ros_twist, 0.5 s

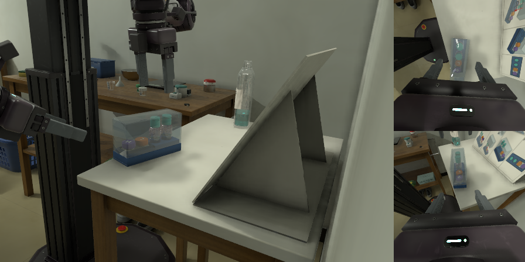R 214 -244 101, 20 86 -47, 97 -23 0, 74. L 264 -44 168, 3 12 -99, 97 -25 0, 80. Base. Camera 691 -599 289, -47 83 -31, 86 51 5

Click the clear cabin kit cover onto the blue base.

right_twist: {linear: {x: -0.001, y: 0.003, z: -0.001}, angular: {x: 0.00, y: 0.00, z: 0.00}}
right_gripper: {position: 0.074}
left_twist: {linear: {x: 0.000, y: 0.000, z: 0.000}, angular: {x: 0.00, y: 0.00, z: 0.00}}
left_gripper: {position: 0.080}
cmd_vel: {linear: {x: 0.000, y: 0.000}, angular: {z: 0.000}}
